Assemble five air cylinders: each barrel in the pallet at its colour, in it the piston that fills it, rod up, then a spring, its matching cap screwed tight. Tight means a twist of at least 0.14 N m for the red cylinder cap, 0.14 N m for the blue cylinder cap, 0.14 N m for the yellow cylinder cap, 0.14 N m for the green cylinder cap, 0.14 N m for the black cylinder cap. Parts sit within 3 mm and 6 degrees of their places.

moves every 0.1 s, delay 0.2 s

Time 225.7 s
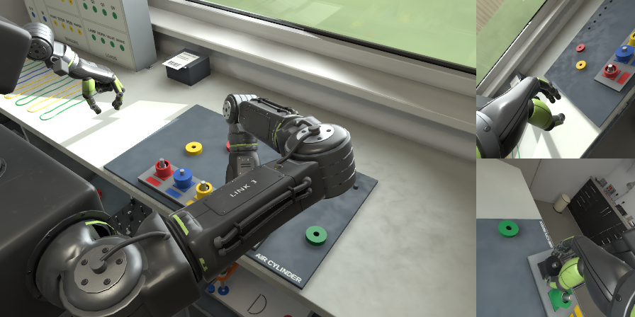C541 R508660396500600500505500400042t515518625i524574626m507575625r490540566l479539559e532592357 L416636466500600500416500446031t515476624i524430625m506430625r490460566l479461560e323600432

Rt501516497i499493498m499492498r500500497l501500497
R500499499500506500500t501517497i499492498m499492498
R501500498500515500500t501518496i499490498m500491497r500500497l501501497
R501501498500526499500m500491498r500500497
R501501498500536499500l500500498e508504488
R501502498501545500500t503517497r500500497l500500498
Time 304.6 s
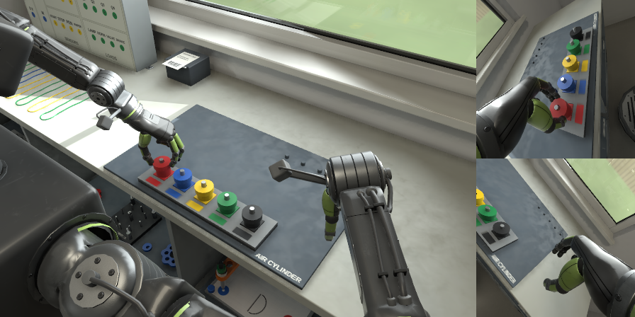C541 R544636369500600500529500596059t515510624i524583625m506583625r490540566l479540559e536598271 L453659438499600497400499509038t516482624i523429625m507429624r489457556l478458551e364574450

L498502500500530500500e495545509
L498502500500534499500e503540507
L498502500499542500500
L498502500499549500500
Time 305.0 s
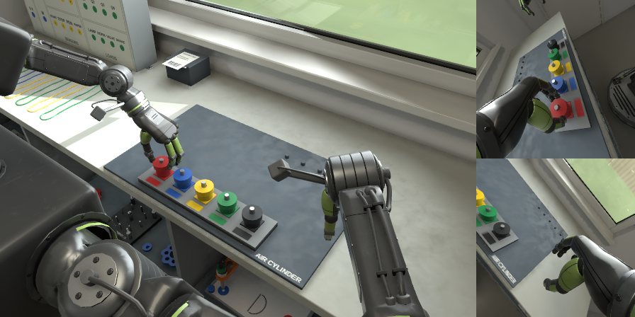C541 R544636369500600500529500596059t515510624i524583625m506583625r490540566l479540559e536598271 L453659438498600498414499550038t516481624i523429625m507429624r489457556l478458551e362591454

L498502500499551500500t498483497m500510498
L498502500500551500500e544508504
L498502500500552499500
L498502500500552500500e545501498
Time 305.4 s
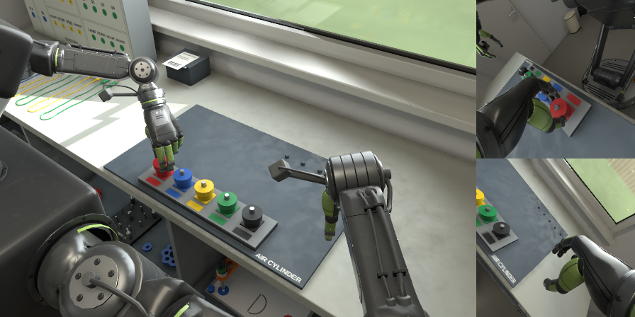C541 R544636369500600500529500596059t515510624i524583625m506583625r490540566l479540559e536598271 L453659437497600500471499596038t516481624i523429625m507428625r489457556l478458551e378597456

L498502500500551500500e545498496
L498502500500552500500e543495493
Re499501500 L499502501500552500500
L498502501500550501500
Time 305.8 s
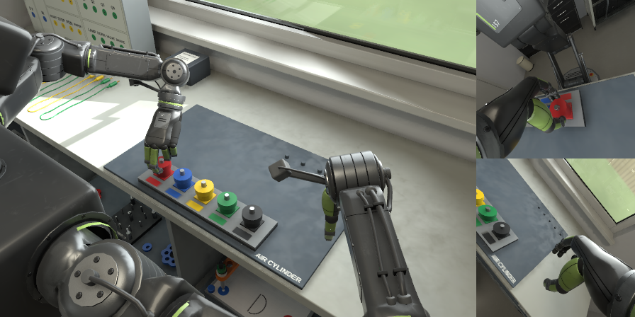C541 R544636370500600500529500596059t515510624i524583625m506583625r490540566l479540559e536597271 L452660437499600502546499589038t515481624i523429625m507428625r489457556l478458551e396596455

L498502501500545501500
L498502500500538500500e519490493
L498502500500527500500e514486494
L499502500500517500500
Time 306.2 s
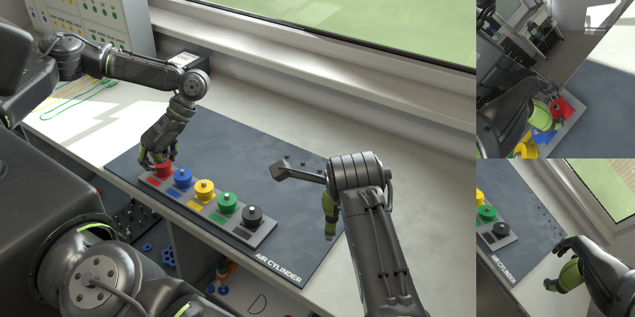C541 R544636369500600500529500596059t515510624i524583625m506583625r490540566l479540559e536598271 L452660438500600503591499542038t515481624i523429625m507428625r489457556l478458551e406593452

L499502500500509500500
hold
hold
L499501500t500489498i500505499m499507498
